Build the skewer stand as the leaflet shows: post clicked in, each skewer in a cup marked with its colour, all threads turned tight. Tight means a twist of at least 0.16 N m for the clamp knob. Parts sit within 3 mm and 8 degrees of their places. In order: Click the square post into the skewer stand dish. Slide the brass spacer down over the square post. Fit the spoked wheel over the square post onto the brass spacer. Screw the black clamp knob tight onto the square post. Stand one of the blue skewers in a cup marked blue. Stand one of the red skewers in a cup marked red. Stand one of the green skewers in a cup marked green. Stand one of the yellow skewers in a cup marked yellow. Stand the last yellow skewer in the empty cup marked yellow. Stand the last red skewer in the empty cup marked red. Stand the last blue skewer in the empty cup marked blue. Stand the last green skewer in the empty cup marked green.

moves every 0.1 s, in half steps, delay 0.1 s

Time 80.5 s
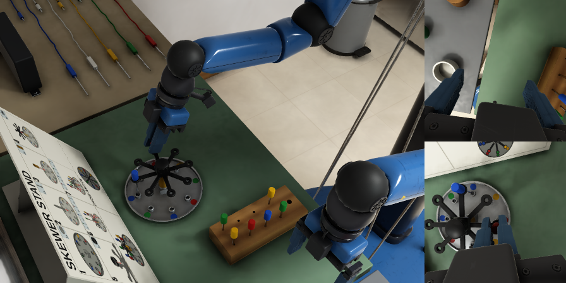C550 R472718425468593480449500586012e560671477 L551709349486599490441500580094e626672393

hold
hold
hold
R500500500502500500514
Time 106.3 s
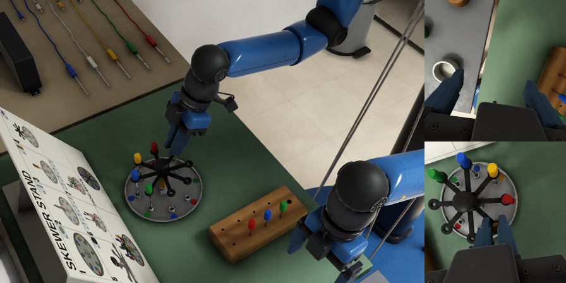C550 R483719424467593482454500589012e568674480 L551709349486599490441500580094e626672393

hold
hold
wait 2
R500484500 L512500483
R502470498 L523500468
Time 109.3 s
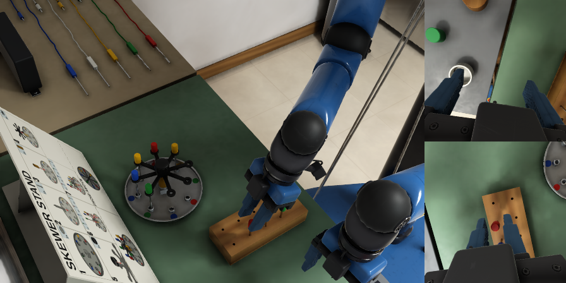C550 R524716377468593481450500587026e576670460 L556710341486598490441500580094e628672391

hold
hold
R500498500498500500474
hold
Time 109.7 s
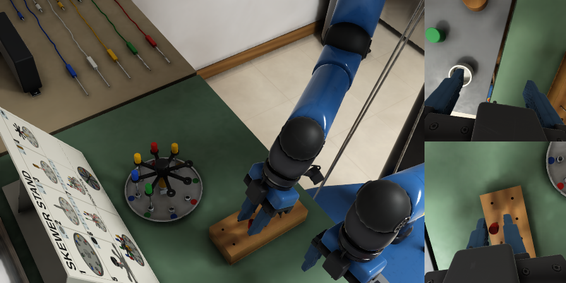C550 R524719377468593481450500587026e576670461 L556710341486598490441500580094e628672391

hold
hold
hold
hold
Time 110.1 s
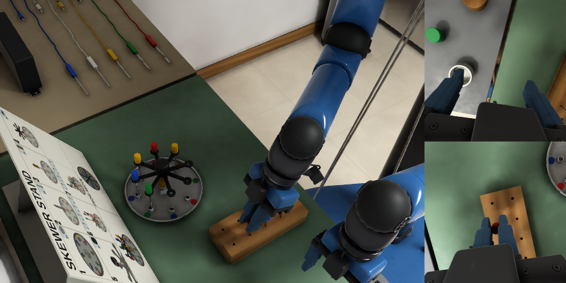C550 R523719377468593481450501587013e576670461 L556710341486598490441500580094e628672391

hold
hold
R502482500
R502462500
R500450500
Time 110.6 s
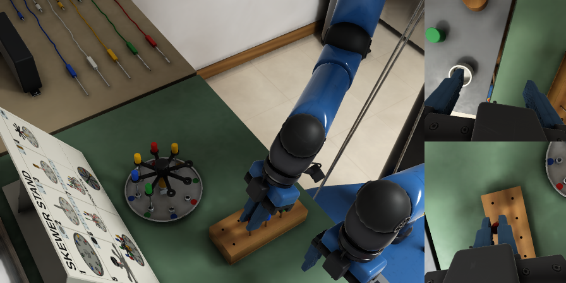C550 R524716377468593481450501587012e576670461 L556710341486598490441500580094e628672391

R496448502
R480460518
R461474534
R441478550
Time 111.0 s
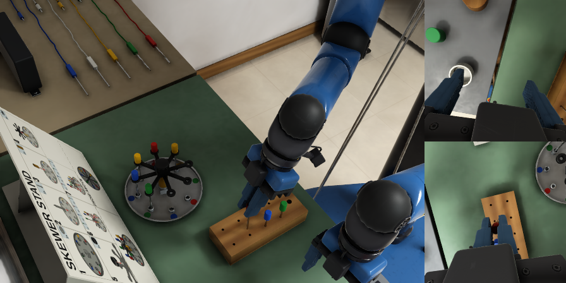C550 R519706381468593481450501587012e574670462 L556710341486598490441500580094e628672391

R430474561
R424474568
R422474568
R428474563
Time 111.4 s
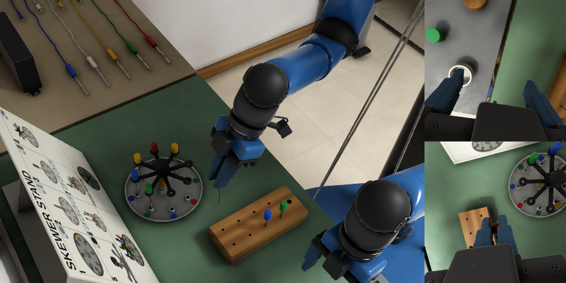C550 R505701393468593480450501586012e570671465 L556710341486598490441500580094e628672391

R433478557
R452494541502500502500
R472508525
R489510511
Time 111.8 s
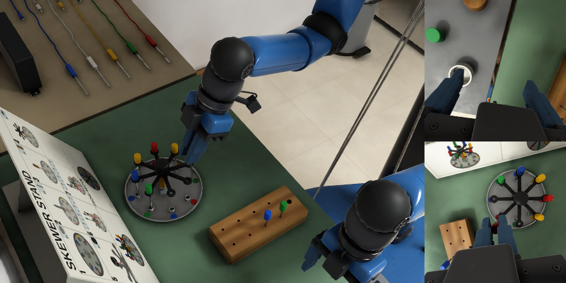C550 R492699404468593481450500586012e564670469 L556710341486598490441500580094e628672391

hold
R500498500
R500498500
R500500500
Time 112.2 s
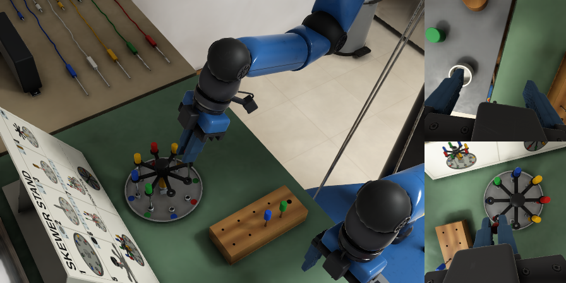C550 R491699405467593481450500586012e564670469 L556710341486598490441500580094e628672391

R498508500
R496518500
R496526500
R498534498
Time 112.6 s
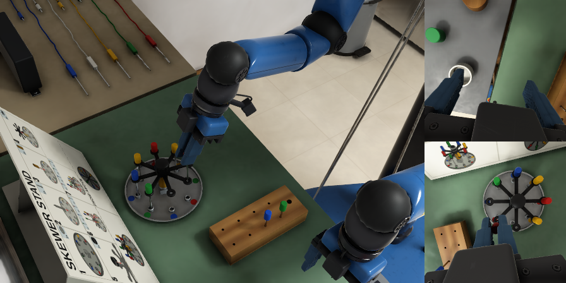C550 R491702405468593481450500586012e565670469 L556710341486598490441500580094e628672391

R500546498
R502554500
R500548500
R500538500
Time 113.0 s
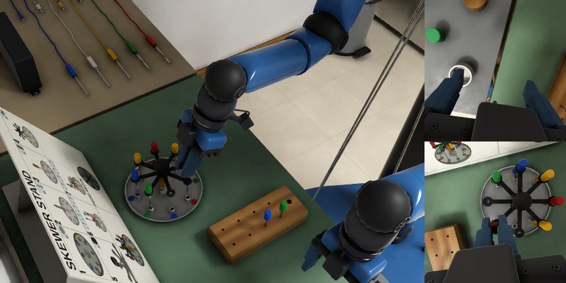C550 R491713404468593481450500586012e566671470 L556710341486598490441500580094e628672391

R500528500
R502520500
R502510500
hold
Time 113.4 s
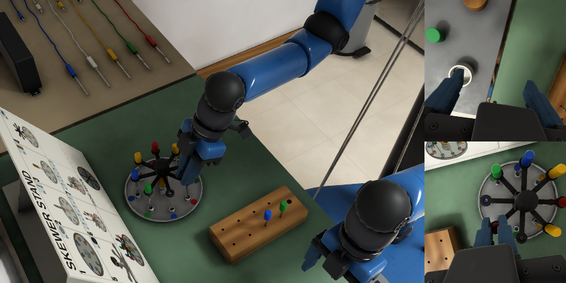C550 R491718404467593481450500586012e566672471 L556710341486598490441500580094e628672391

hold
R500500502500500500514
hold
R500498500
R500498500
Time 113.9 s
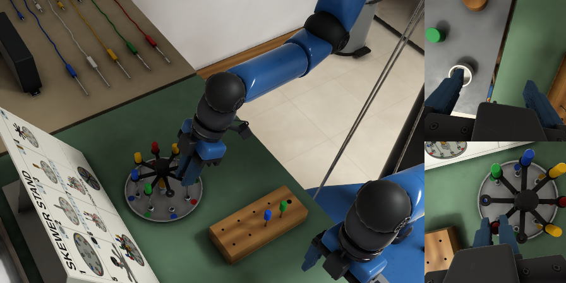C550 R491719404467593481450500586022e567672471 L556710341486598490441500580094e628672391

hold
hold
R500486500
R502472500
R511466493
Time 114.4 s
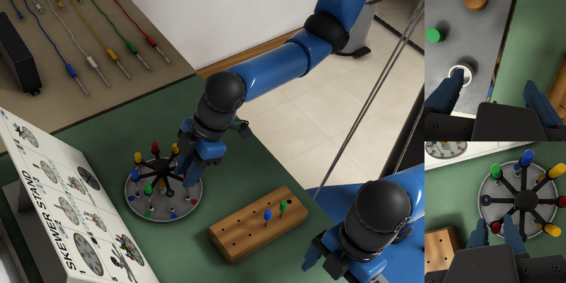C550 R491717404467593481450500586026e566672471 L556710341486598490441500580094e628672391

R529470485500498500500
R552480473
R571488463500498500500
R582490456
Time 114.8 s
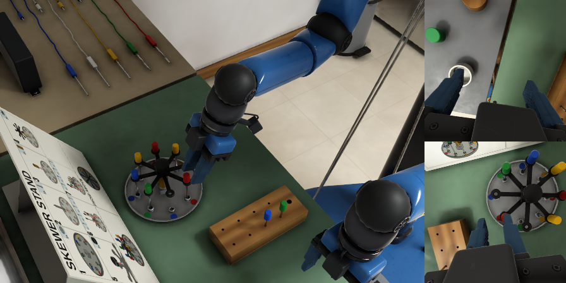C550 R499711400467593481449500586026e570672470 L556710341486598490441500580094e628672391

R588492455500498498500
R588494455
R584494456500498500500
R578496458500498500500
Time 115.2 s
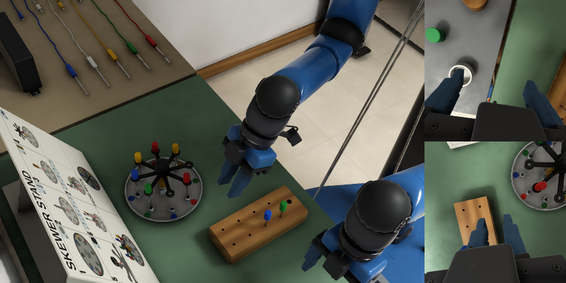C550 R516709391468593480448500585026e575673469 L556710341486598490441500580094e628672391

R571500463
R550508473
R527514485500498500500
R512510495
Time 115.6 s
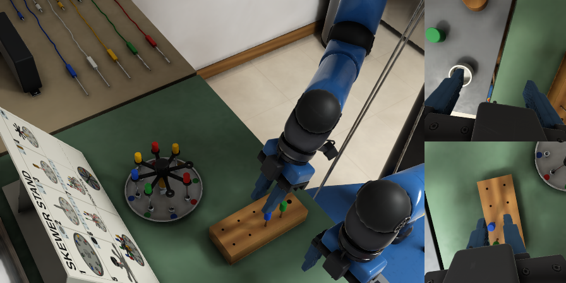C550 R531710383468593480447500585026e580673467 L556710341486598490441500580094e628672391

hold
R500500500
hold
R500502500
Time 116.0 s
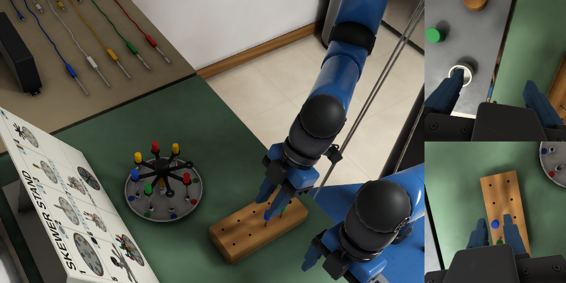C550 R532711383468593480447500585026e580673467 L556710341486598490441500580094e628672391

R500516500
R500532500
R500534500
R500528500
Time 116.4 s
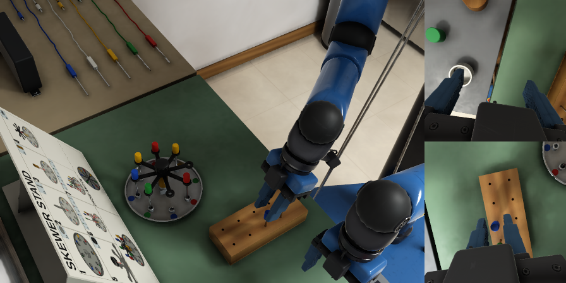C550 R532717383468593480447500585026e580674468 L556710341486598490441500580094e628672391

R500516500
hold
hold
R502500502500500500474
hold
